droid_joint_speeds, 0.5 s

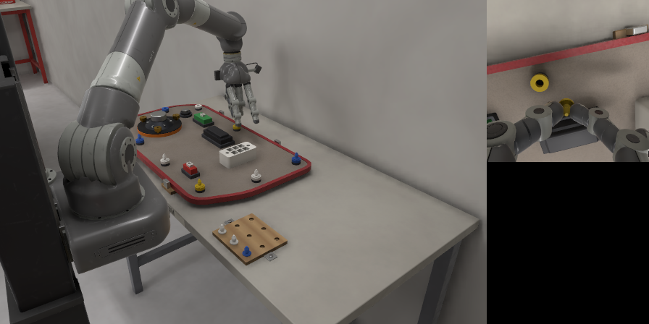R joints -50 51 -19 63 -14 85 106, 593 417 970, -2 -11 -99, -13 -99 11, 6, tips 0 -17 175, 30 101 174, 0 12 177, -30 96 175. Torso joints 762. Base. Camera -52 -757 1516, 43 76 -48, 86 -50 -2

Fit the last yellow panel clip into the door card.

[0.04, 0.28, 0.04, -0.41, -0.05, 0.16, -0.10, 1.00, 0.000, 0.000, 0.000, 0.000, 0.000, 0.000, 0.000, 0.000, 0.000, 0.000, 0.000, 0.000, 0.000, 0.000, 0.000, 0.000]
